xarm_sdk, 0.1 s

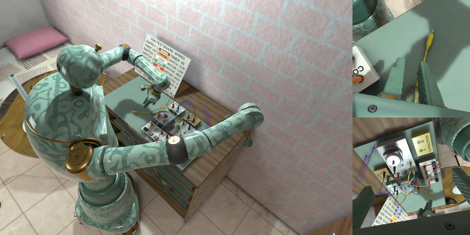R 594 -182 1177, -18 35 -92, -89 -46 0, 110. L 337 262 944, -47 10 -88, 21 98 0, 20. Base. Camera 207 -653 1948, 22 60 -77, 96 -26 7
right.set_servo_cartesian([594.3, -181.5, 1176.9, 179.7, 23.0, -62.8])
right.set_gripper_position(850)
left.set_servo_cartesian([337.1, 261.7, 943.5, -179.8, -28.8, 167.6])
left.set_gripper_position(151)
base.move(0.0, 0.0, 0.0)

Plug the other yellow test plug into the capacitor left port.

right.set_servo_cartesian([594.4, -181.7, 1176.7, 179.7, 23.0, -62.8])
left.set_servo_cartesian([317.4, 293.0, 906.9, -180.1, -38.7, 163.2])
base.move(0.1, 0.1, 0.0)
